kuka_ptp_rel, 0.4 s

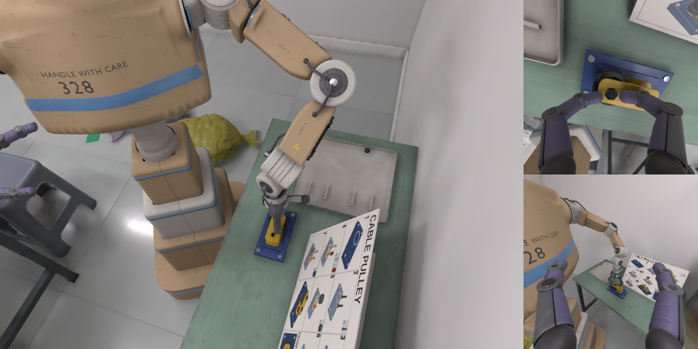R joints 37 47 -12 121 -61 39 159, 301 -116 522, -13 99 -7, 99 13 0, 126, tips 0 -74 146, 0 74 147. L joints 64 45 -107 96 -56 -22 -55, 301 315 54, 0 0 -100, 97 -22 0, 22, tips 0 20 130, 0 -19 131. Torso joints 623. Base. Camera 735 254 993, -54 4 -84, 20 98 -8

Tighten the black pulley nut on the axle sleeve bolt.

R: PTP_REL {A1 -0.04, A2 0.00, A3 -0.03, A4 -0.03, A5 -0.01, A6 0.00, A7 -0.08}
L: PTP_REL {A1 -5.49, A2 1.04, A3 8.72, A4 -0.75, A5 -3.83, A6 -2.38, A7 43.58}
L: GRIP(19.1)
L: SET_thumb({thumb_x 0.0, thumb_y -3.1, thumb_z -0.1})
L: SET_index({index_x 0.0, index_y 2.2, index_z 0.1})
